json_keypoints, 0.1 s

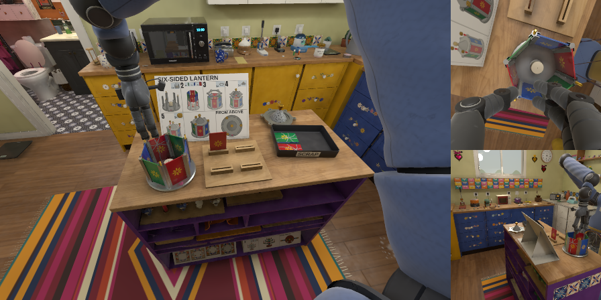R 661 148 195, -1 -1 -100, -98 -18 1, 24, tips 0 -24 177, 15 22 178, -15 22 178. Camera 138 -17 554, 72 -13 -68, -18 -98 0
{"arm": {"points": [662.2, 148.4, 315.0, 682.4, 151.5, 194.7, 639.1, 143.8, 195.3], "thumb": [0.0, -24.1, 176.9], "index": [15.2, 22.4, 178.4], "middle": [-15.2, 22.3, 177.8]}}

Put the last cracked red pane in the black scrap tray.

{"arm": {"points": [689.7, 145.8, 305.6, 709.7, 154.9, 185.6, 670.2, 136.8, 185.6], "thumb": [0.0, -24.0, 177.0], "index": [15.2, 22.3, 178.4], "middle": [-15.2, 22.1, 177.2]}}
